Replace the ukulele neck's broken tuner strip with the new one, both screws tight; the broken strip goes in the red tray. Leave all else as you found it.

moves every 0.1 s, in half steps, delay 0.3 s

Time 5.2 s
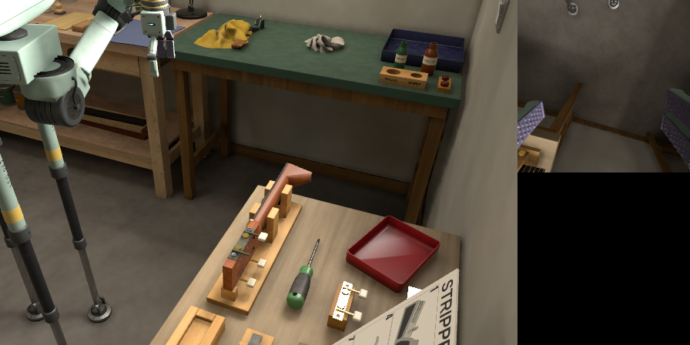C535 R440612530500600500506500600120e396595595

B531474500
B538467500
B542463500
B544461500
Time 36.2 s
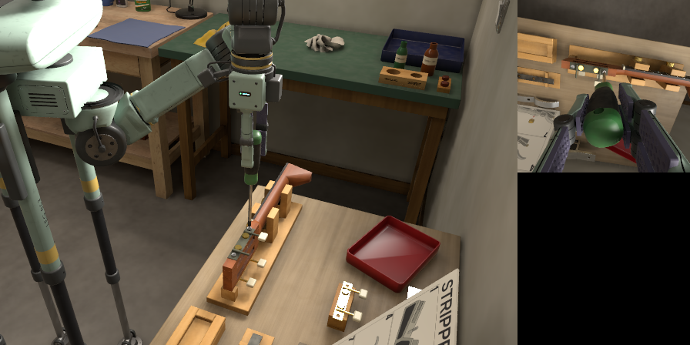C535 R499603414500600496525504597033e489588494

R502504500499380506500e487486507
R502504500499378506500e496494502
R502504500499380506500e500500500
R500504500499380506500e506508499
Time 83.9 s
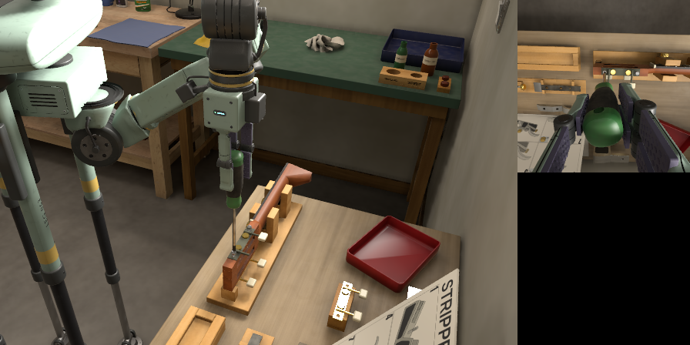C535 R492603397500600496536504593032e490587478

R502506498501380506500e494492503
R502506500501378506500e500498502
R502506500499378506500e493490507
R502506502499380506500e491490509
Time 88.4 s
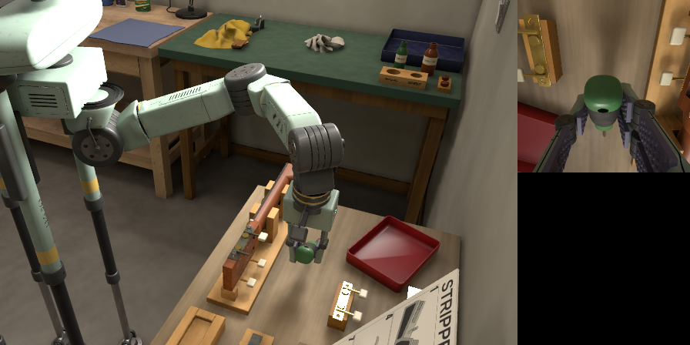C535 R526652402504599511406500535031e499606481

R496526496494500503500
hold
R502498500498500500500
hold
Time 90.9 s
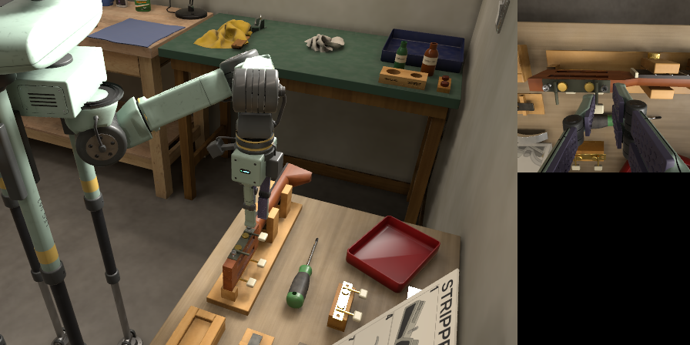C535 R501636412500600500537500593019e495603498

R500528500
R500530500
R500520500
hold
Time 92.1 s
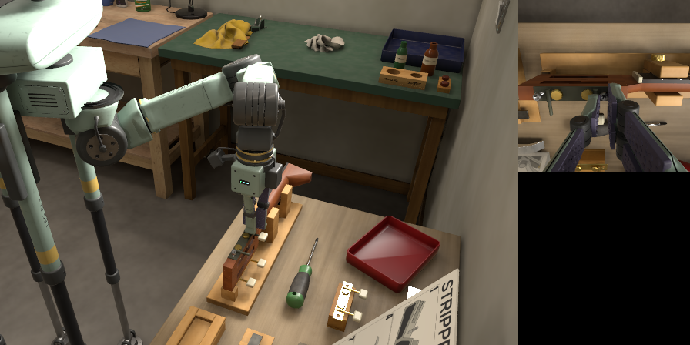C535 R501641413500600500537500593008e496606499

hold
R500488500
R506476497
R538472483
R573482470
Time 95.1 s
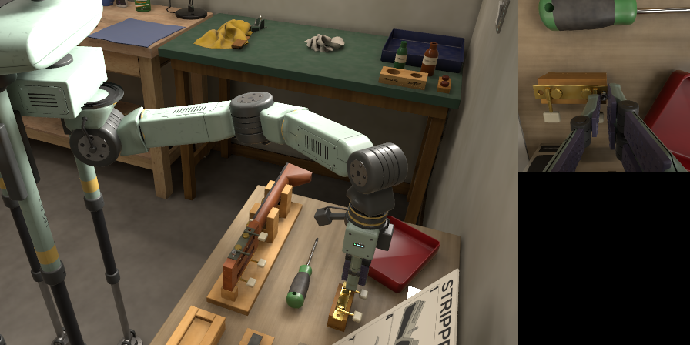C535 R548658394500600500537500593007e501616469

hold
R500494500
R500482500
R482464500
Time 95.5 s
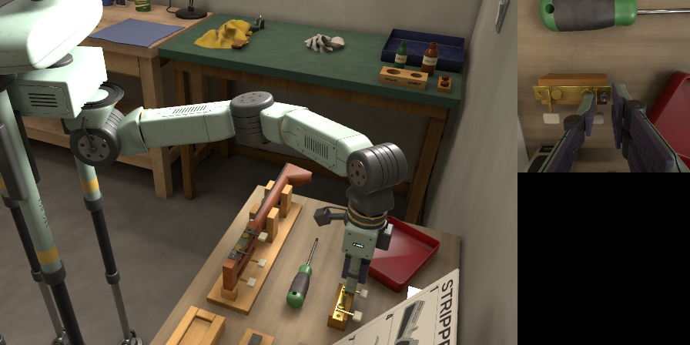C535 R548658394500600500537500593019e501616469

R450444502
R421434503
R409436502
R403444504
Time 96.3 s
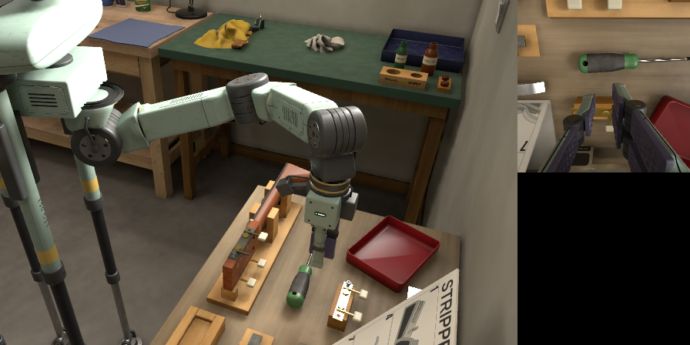C535 R528641394501600500537500593019e499607476

R387494504
R411498504
R456498502
R488500499
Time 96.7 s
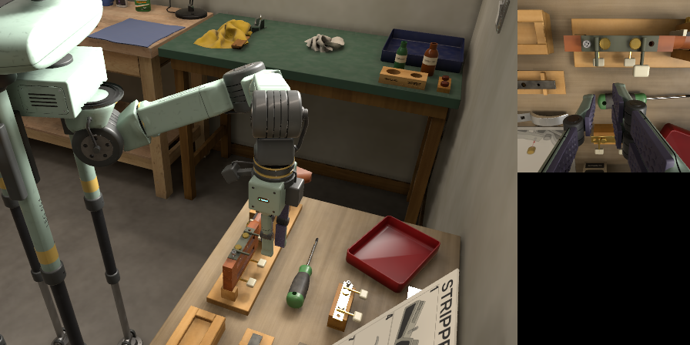C535 R506636395501600500537500593019e498603481

hold
hold
R500516500
R500530500
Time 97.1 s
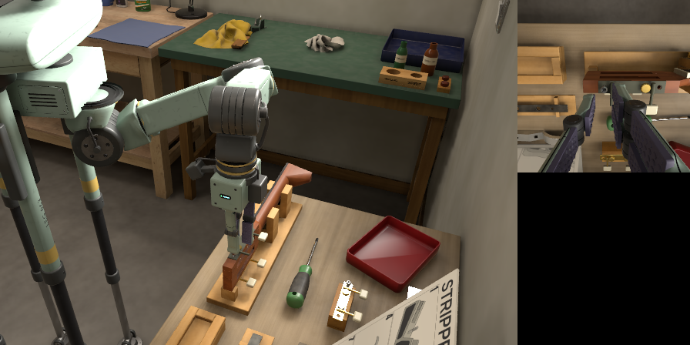C535 R494636395501600500537500593019e497601482

R502530500
R502520500
hold
hold
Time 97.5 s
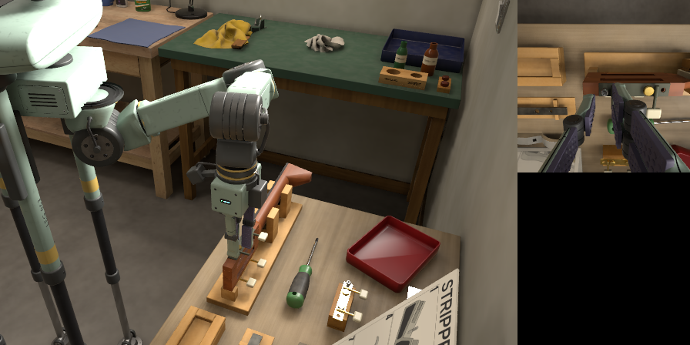C535 R494639395500600500537500593019e498603482

R500504500500500500481
hold
hold
hold
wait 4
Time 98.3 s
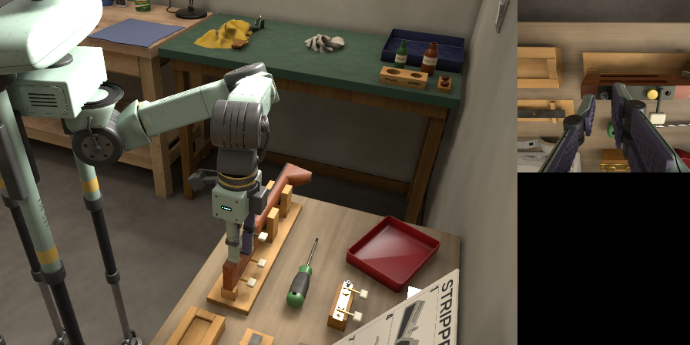C535 R494641395500600500537500593018e498604482

hold
hold
hold
hold
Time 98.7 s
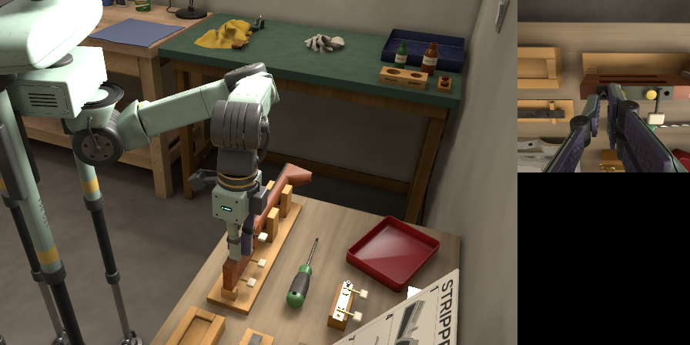C535 R495642395500600500537500593008e498604482

R498488500
R506474497
R540470483
R577476469
R598490460
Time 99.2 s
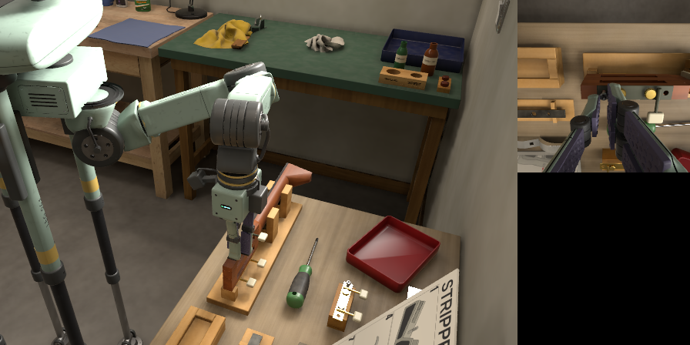C535 R494640395500600500537500593008e498604482

R600502458
R598518460
R596532462
R596542462
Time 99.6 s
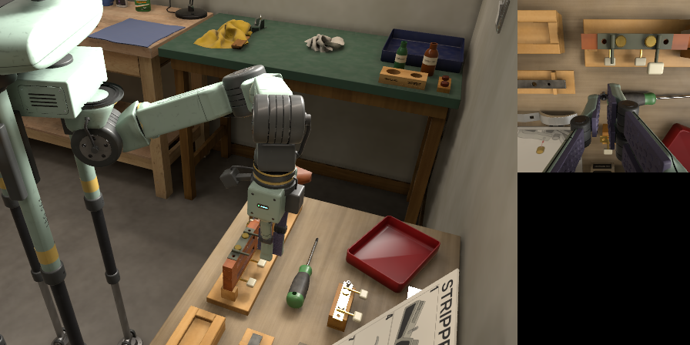C535 R511636389499600500537500593008e498603475

R589548464
R575562468
R558570475
R533550485
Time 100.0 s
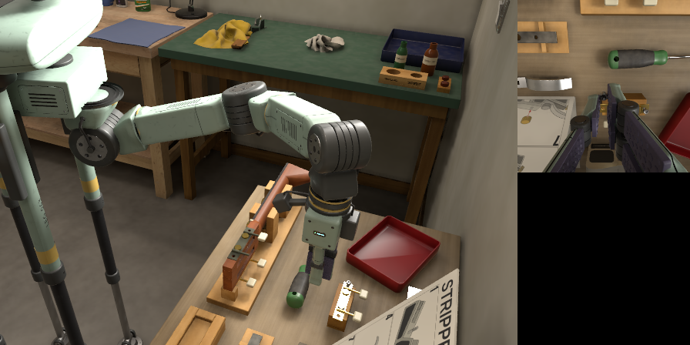C535 R531643381498600500537500593008e498606462

R512520495
hold
R500500500500500500500
hold
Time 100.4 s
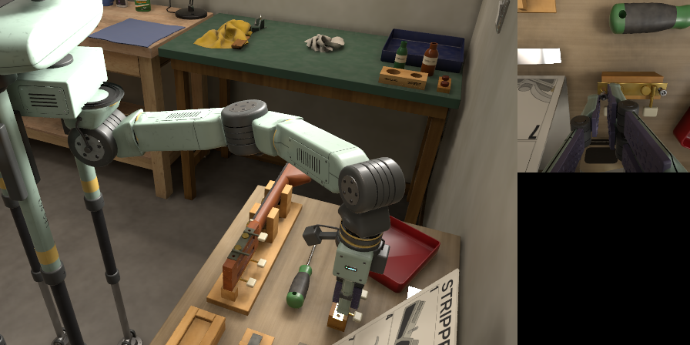C535 R541654377499600500537500593008e497613453

hold
R498510500
R498518498500502500500
R500520498
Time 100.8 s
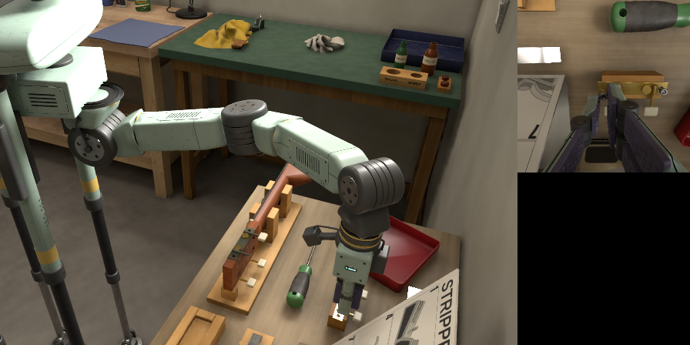C535 R541654377500600500537500593008e497613453

R502514500
R502508500
R500506500
hold
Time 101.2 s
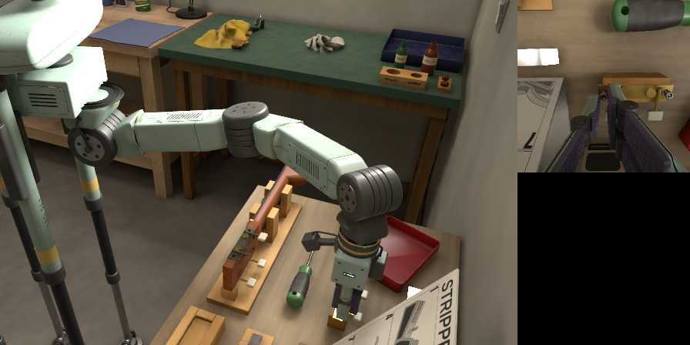C535 R541657376500600500538500593008e498614453

hold
hold
R500500500500500500511
hold
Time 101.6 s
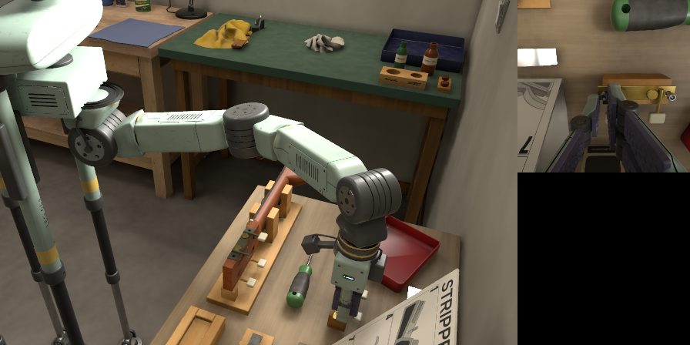C535 R541658376500600500538500593008e498615454

hold
hold
R500494500
R500484500
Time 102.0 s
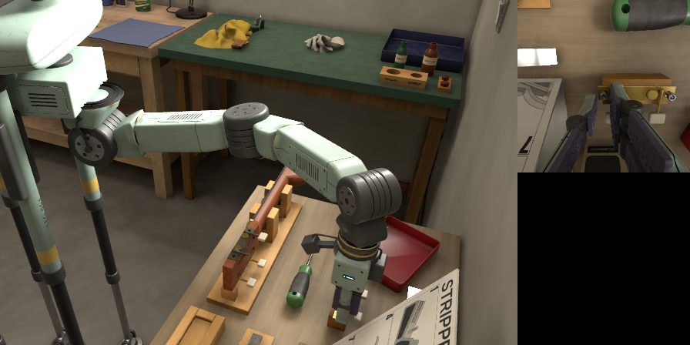C535 R541658376500600500538500593017e498615454

R485464511500500500540
R457444528500500500540
R434434542500500500540
R423434550500500500540
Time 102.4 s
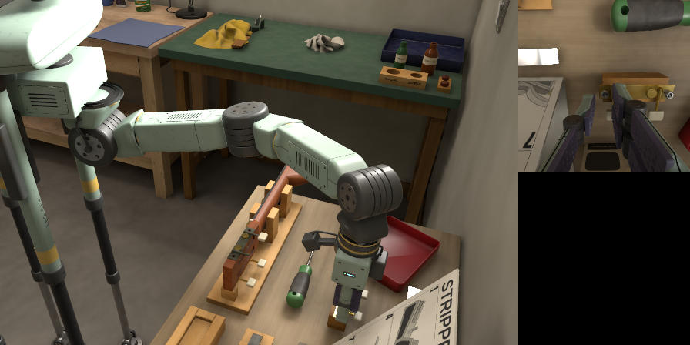C535 R541656377500600500538500593019e498614454

R419446551500500502540
R415458553502498502536
R411470557
R409482558
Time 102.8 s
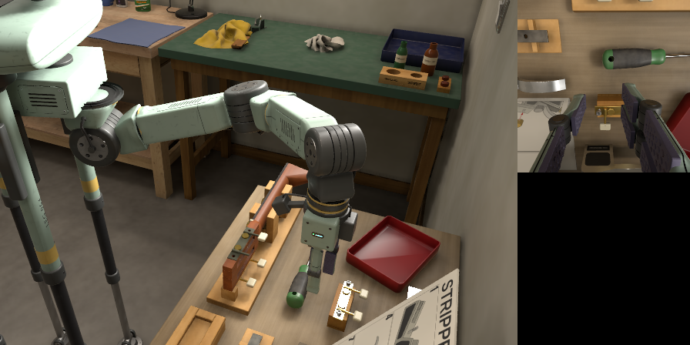C535 R527643385501600500538500593044e498608466

R406492560
R406498560
R428500546
R462500525
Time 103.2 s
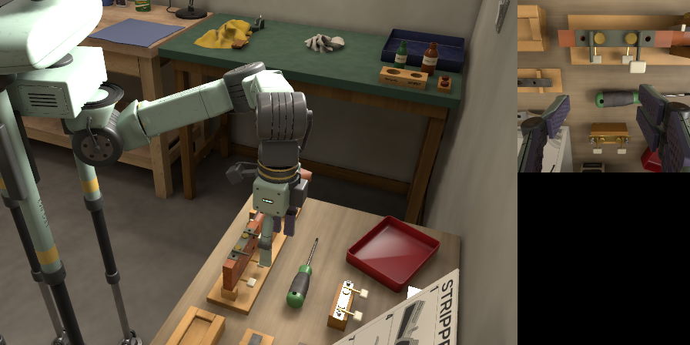C535 R508637397501600500537500593076e498603481

hold
hold
R500516498500500502500
R498530498
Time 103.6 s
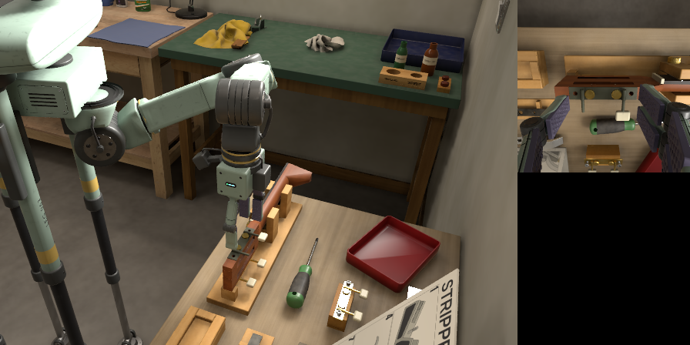C535 R496637405501600500537500593076e496603491

R500532500
R500522500
R500512500
hold
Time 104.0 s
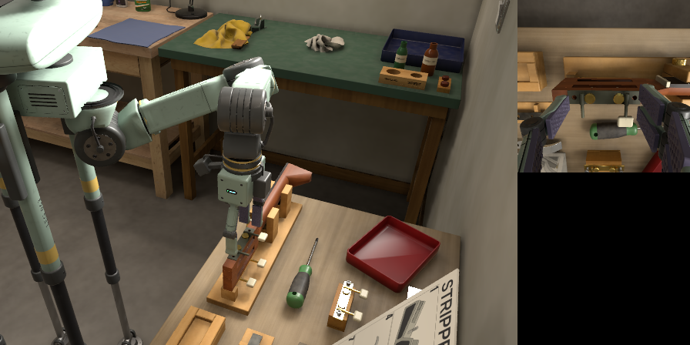C535 R496641404500600500537500593076e497604491

R500500500
R500500500500500500460
R500500500500500500460
R500500500500500500460
R500500500500500500460
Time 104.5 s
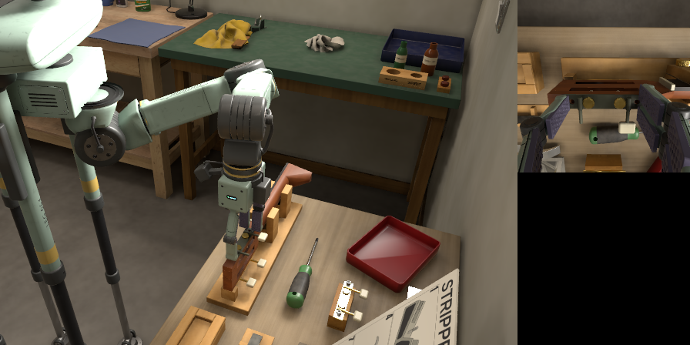C535 R496643404500600500537500593076e498606491

R500500500500500500460
R500502500500500500460
R500502500500500500490
R500502498500500500490
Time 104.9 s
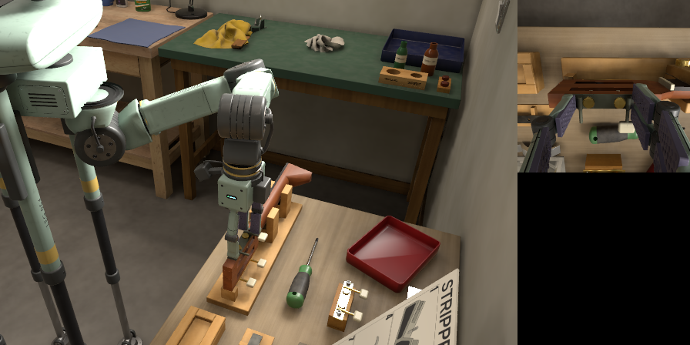C535 R496643404500600500537500593059e497606491

R500502498500500500490
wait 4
R500486498
R500472498
R498460500
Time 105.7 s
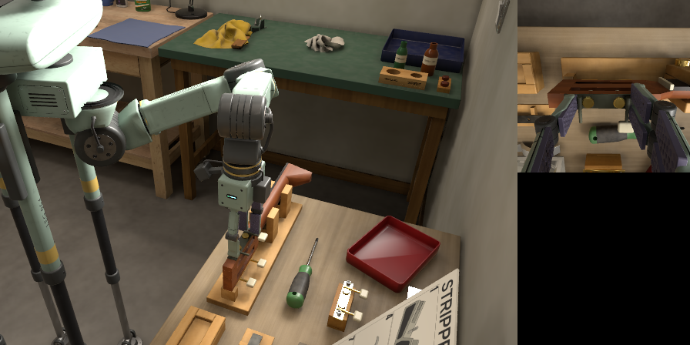C535 R496643404500600500537500593059e497606491

R506460503
R543468510500498502500
R583480519500496502500
R602494527500494500500
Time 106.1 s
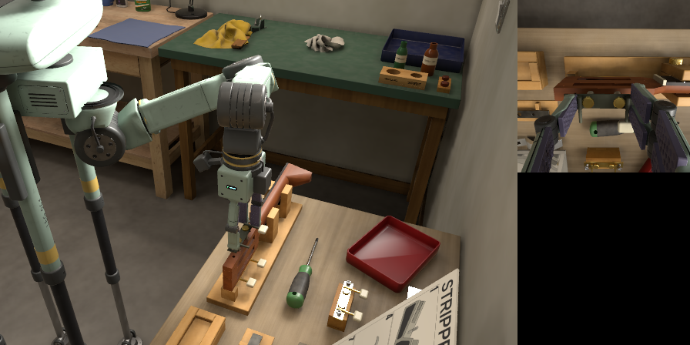C535 R496637404500600500537500593059e497603491

R604504527500494498500e495492512
R604514527500494498500e491482511
R606520527500494498500
R604524527
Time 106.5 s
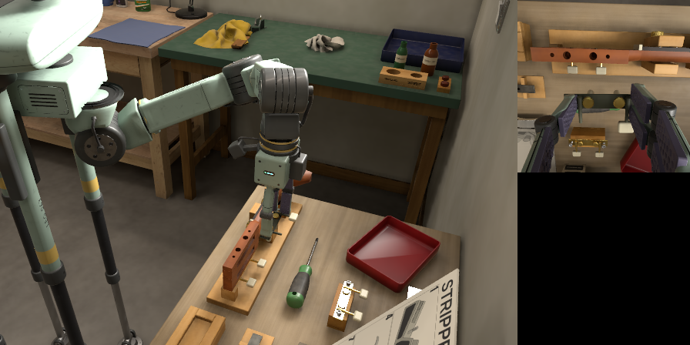C535 R513634409498600500534501594059e497603492

R606526527500494498500
R604526527500494498500
R600526525500494496500
R602526527500494496500
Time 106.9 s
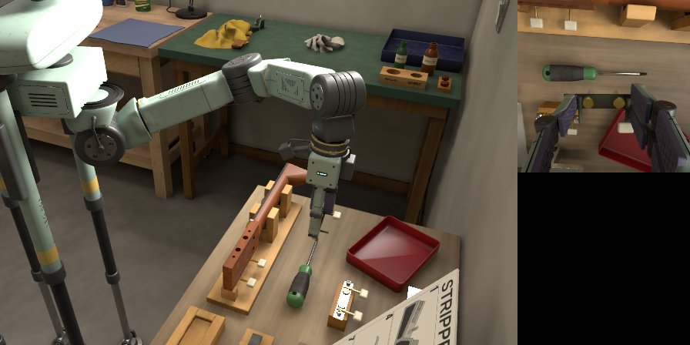C535 R535638414498600500531501595059e496603492

R604526527500494498500
R596534524500494498500
R583542519
R549530512500498496500
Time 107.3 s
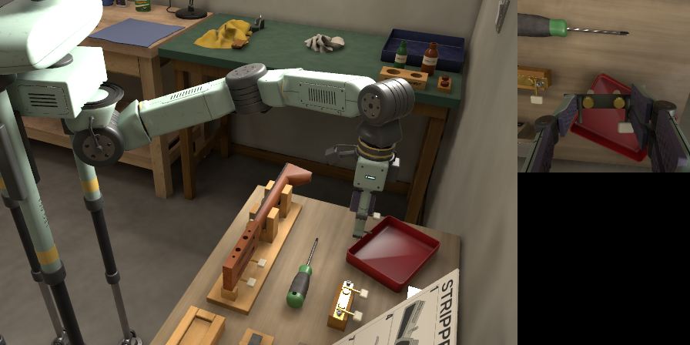C535 R557643420498600500526501597059e498607486

R520512504
hold
hold
R500532498
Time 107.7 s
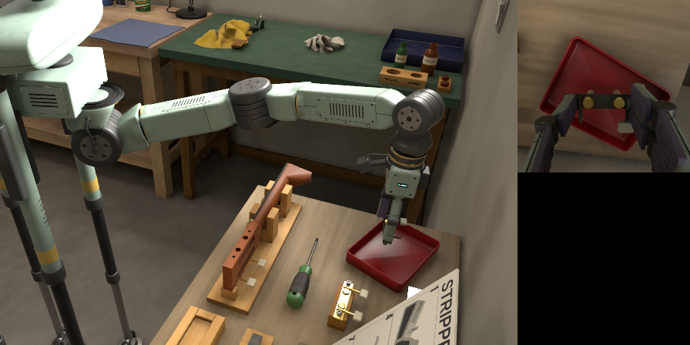C535 R570650424499600499524501597059e500611476

R500560498
R500560500502500500500
R500536500500500500521
R498514500
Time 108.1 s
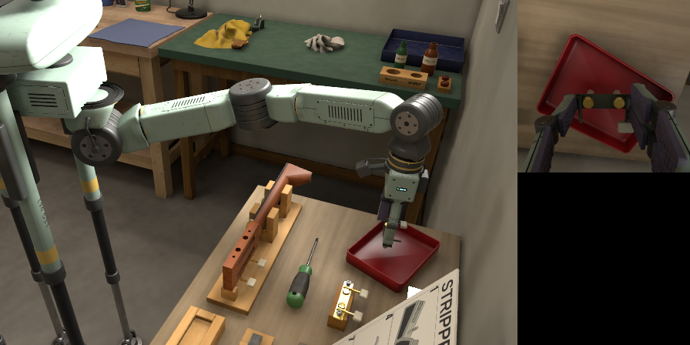C535 R570654424500600500524500597059e500611477

hold
hold
hold
hold
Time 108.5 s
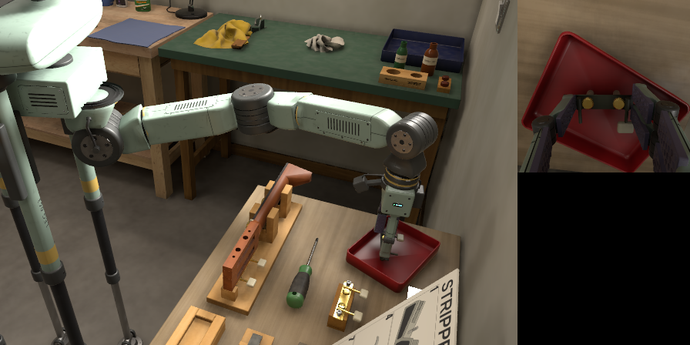C535 R570660424500600500524500597065e501616479

hold
hold
hold
R500484500
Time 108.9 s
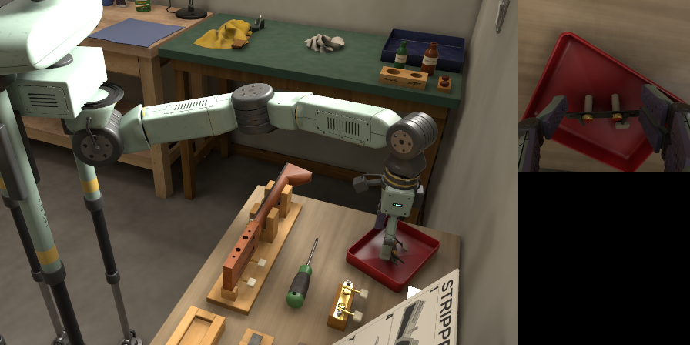C535 R570661424500600500524500597080e501616480

R497470494502500500524
R475470462502504500500
R450482427502506502500
R436492410502510502500
R434496410502510504500
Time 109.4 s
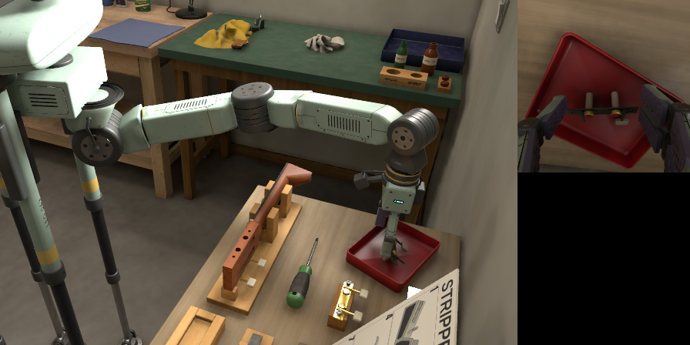C535 R570658424499600500524500597080e501614478

R435498412500510504500
R434500408500510504500
R438500410502510504500
R439500414502510504500
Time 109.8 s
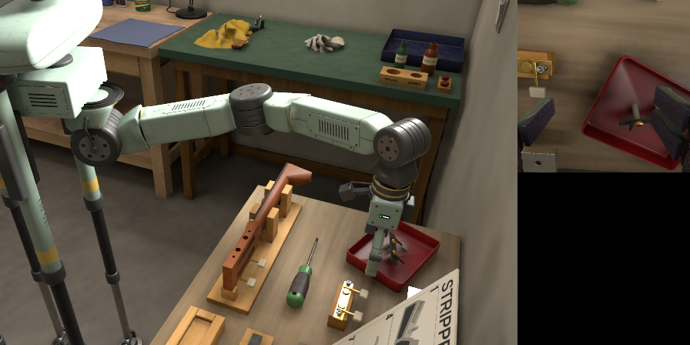C535 R558655407498600502529499596104e500613472

R462500447
R486500481
hold
hold
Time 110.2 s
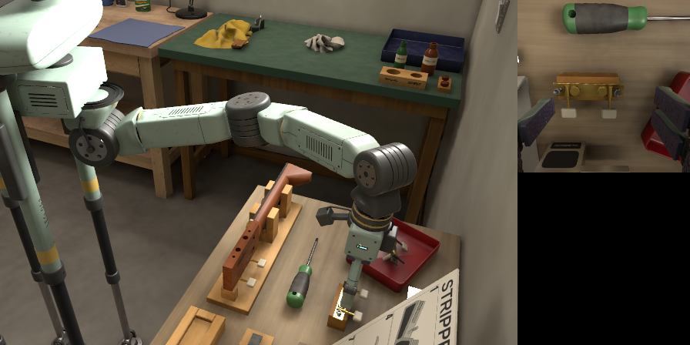C535 R545655388495600503536499593104e499613460

R500518504498502502500
R501536506498502504500
R501540506
R500530502
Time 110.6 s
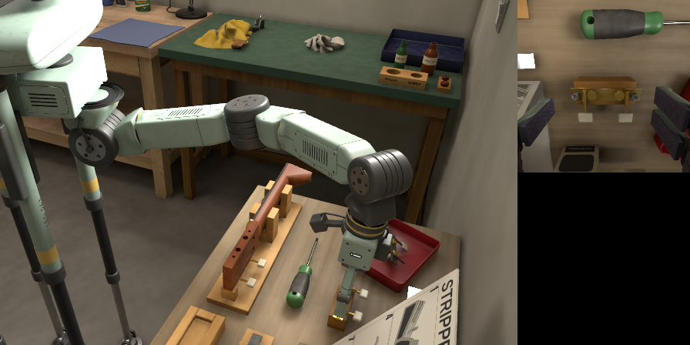C535 R543655385495600503537499593104e499613458

hold
hold
R500500500
R500500500500500500460
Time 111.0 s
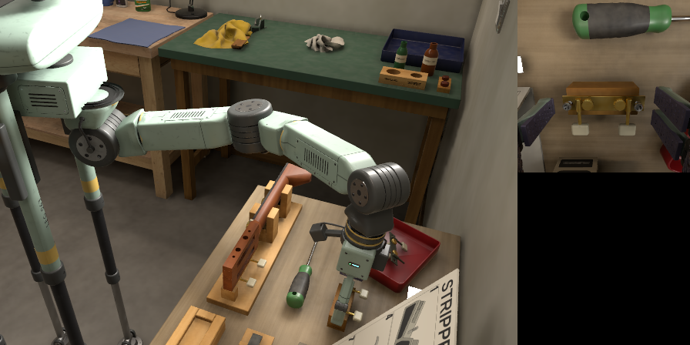C535 R543662386494600502538501593104e500616461

R500500500500500500460
R500500500500500500460
R500500500500500500460
R500500500500500500460
R500500500500500500490
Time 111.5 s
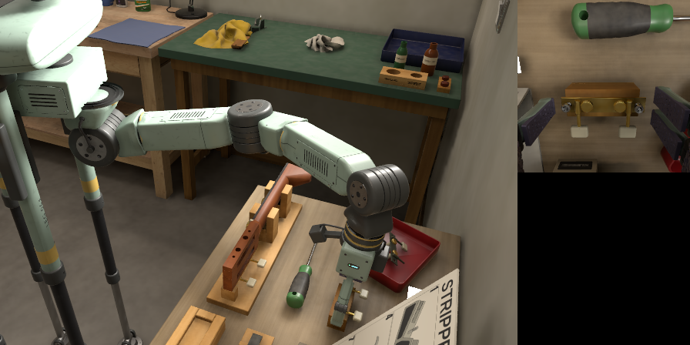C535 R543662386494600502538501593101e500617461

R500502500500500500490
R500502500502500500490
hold
hold
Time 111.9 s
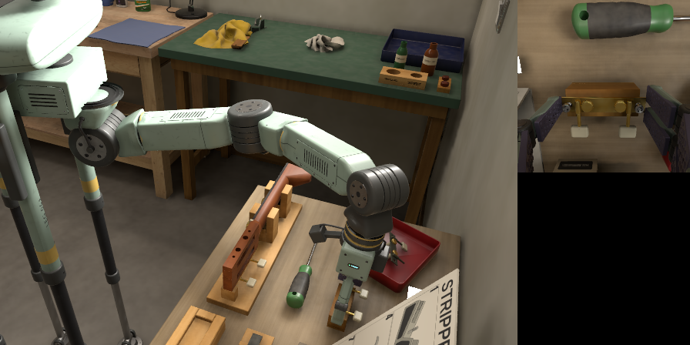C535 R543662386494600502538501593089e500616461

R500502502500500500500
hold
hold
R500486500
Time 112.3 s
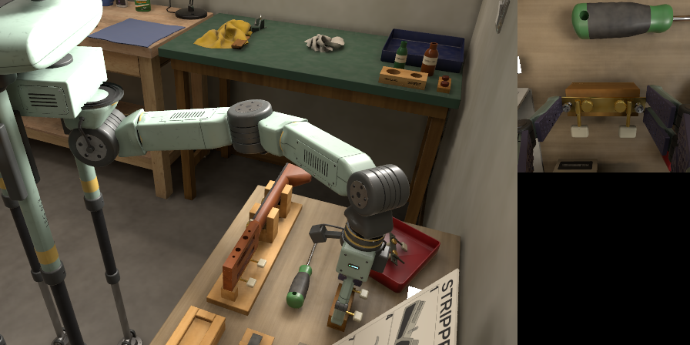C535 R543662386493600502538501593089e500616460

R502470500
R502458500
R498458502
R469452513500500498500
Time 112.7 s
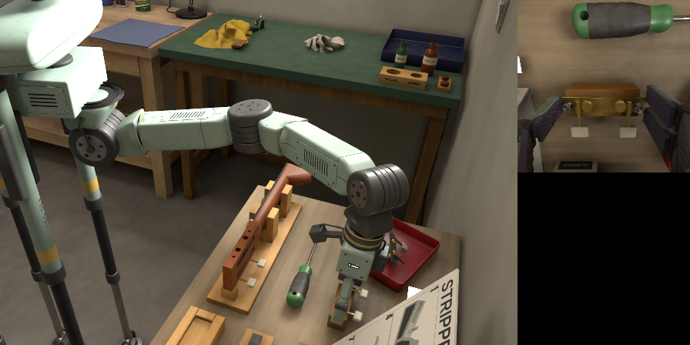C535 R543661386493600502538501593089e500616461

R438442525
R419438533498500496500
R413442535
R409454536500500500500
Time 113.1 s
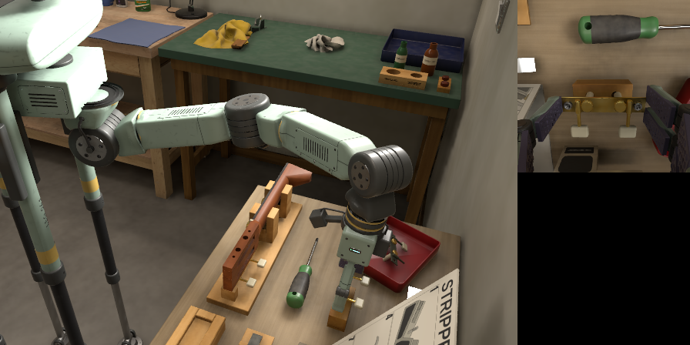C535 R541652387494600502538500593089e499612461

R407462536500500500500
R402468540498500500500
R400478540498500500500
R404492538500500498500
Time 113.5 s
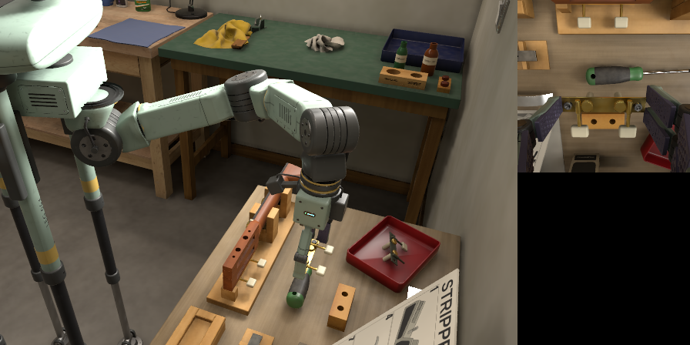C535 R523641394497600501538500593089e498605476

R415504533
R450506520500500502500
R481504508
R498502500500500502500
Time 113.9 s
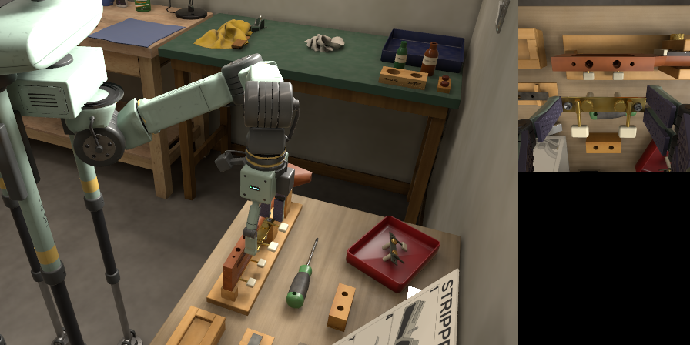C535 R503636402500600500537500593089e496601489

hold
hold
R498502498498498496500
R498506498497498494500
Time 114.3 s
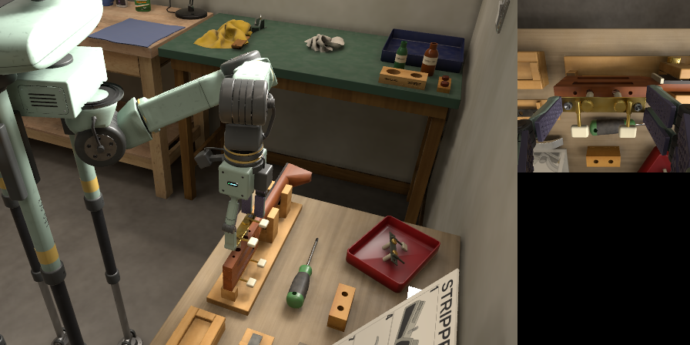C535 R496637405499600500537500593089e496601492

R498512500
R500516500
R502514500
hold
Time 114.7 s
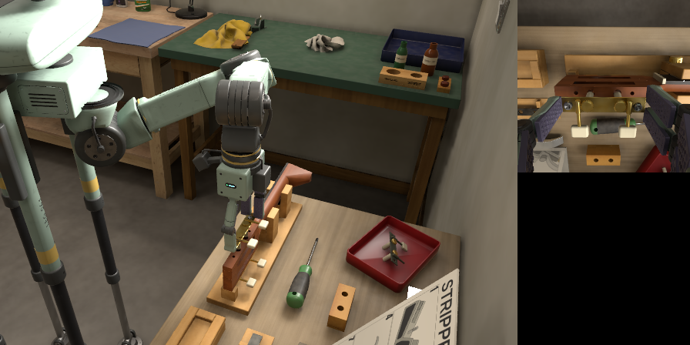C535 R496638404502600499537500593089e496601492

hold
hold
R500514500
R500526500
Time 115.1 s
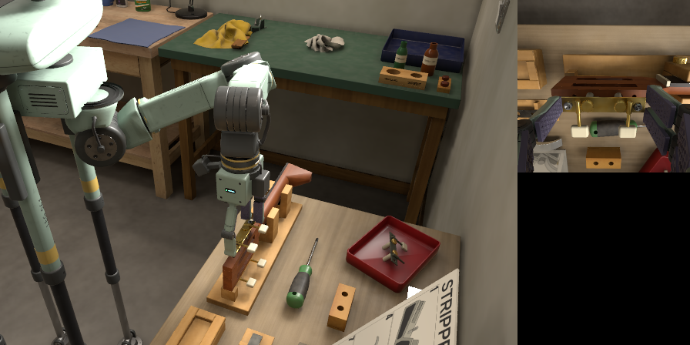C535 R496640404502600498537501593089e496602493

R500526500
R500514500
R500506500
R500502500
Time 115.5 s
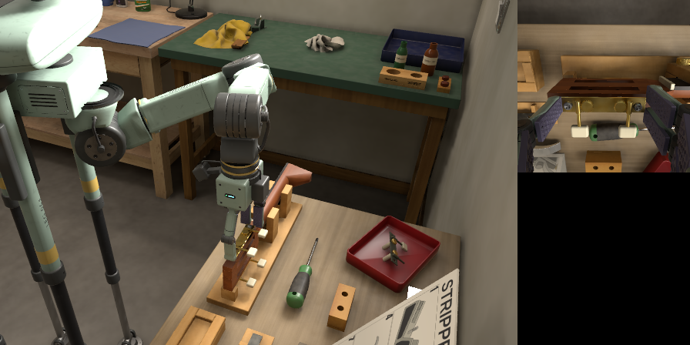C535 R496644404502600498537501593089e496604493

hold
hold
R500502500500500500515
hold
hold
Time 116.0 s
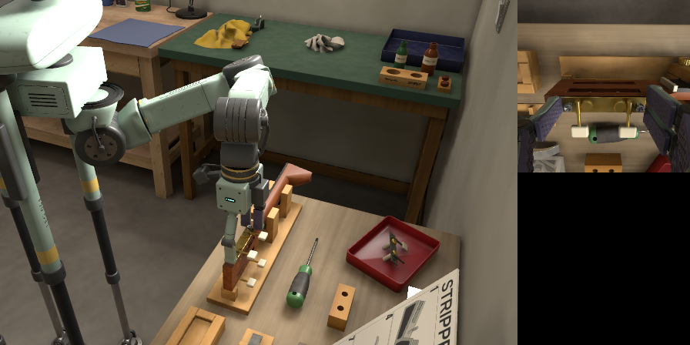C535 R496645404502600499537500593089e497604493

hold
hold
hold
R500492500
